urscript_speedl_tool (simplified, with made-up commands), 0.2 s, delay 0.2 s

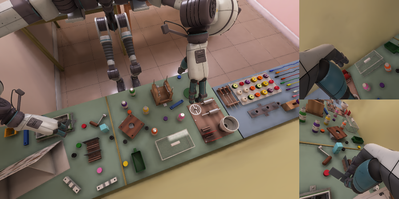R -425 651 141, 0 100 -1, 95 0 -30, 0, tips 22 50 152, 30 67 154, 6 67 154. L 153 467 285, 0 100 0, -27 0 96, 119, tips 22 14 152, 30 -130 154, 6 -130 154. Base. Camera 767, 0 91 42, 100 0 0

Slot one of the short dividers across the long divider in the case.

right: speedl(in_tool([0.036, -0.082, 0.013, 0.01, -0.01, -0.66]), a=5)
right: rq_move(254)
right: set_thumb([0.000, 0.000, 0.000])
right: set_index([0.000, 0.000, 0.000])
right: set_middle([0.000, 0.000, 0.000])
left: speedl(in_tool([0.000, 0.000, 0.000, 0.00, 0.00, 0.00]), a=5)
left: rq_move(0)
left: set_thumb([0.000, 0.000, 0.000])
left: set_index([0.000, 0.000, 0.000])
left: set_middle([0.000, 0.000, 0.000])
set_base([0.000, 0.000, 0.00])
